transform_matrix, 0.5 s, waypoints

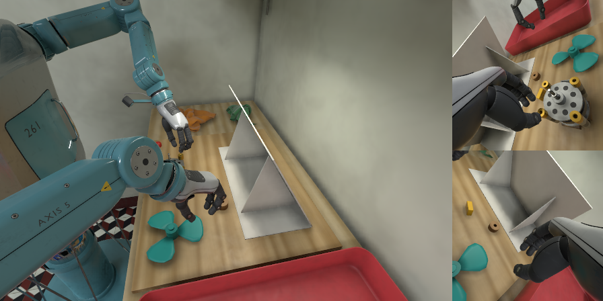R 490 -249 166, 0 0 -100, 92 39 0, 27, tips 15 26 124, 24 68 125, 6 68 125. L 450 31 150, 0 0 -100, -66 75 0, 22, tips 15 -28 124, 24 -65 125, 6 -65 125. Base. Camera 482 -548 547, 16 79 -60, 98 -20 1
right matrix: -0.392 0.920 -0.005 0.490 0.920 0.392 0.001 -0.249 0.003 -0.004 -1.000 0.166; gripper: 0.027; thumb: 0.015 0.026 0.124; index: 0.024 0.068 0.125; middle: 0.006 0.068 0.125
left matrix: -0.750 -0.661 0.003 0.450 -0.661 0.750 -0.002 0.031 -0.001 -0.004 -1.000 0.150; gripper: 0.022; thumb: 0.015 -0.028 0.124; index: 0.024 -0.065 0.125; middle: 0.006 -0.065 0.125
base: 0.000 0.000 0.000

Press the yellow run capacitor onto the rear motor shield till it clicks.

right gripper: 0.026; index: 0.024 0.067 0.125
left matrix: -0.750 -0.661 0.003 0.450 -0.661 0.750 -0.003 0.031 0.000 -0.004 -1.000 0.136; gripper: 0.024; thumb: 0.015 -0.027 0.124; index: 0.024 -0.066 0.125; middle: 0.006 -0.066 0.125
